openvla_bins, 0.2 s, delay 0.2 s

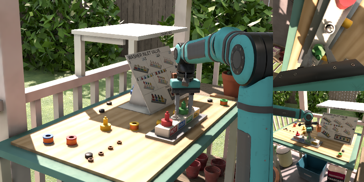R 187 72 1377, -2 96 27, -99 1 -11, 40. Base. Camera 517, 2 -96 -27

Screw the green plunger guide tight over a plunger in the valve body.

128 128 128 126 210 151 88 128 128 128
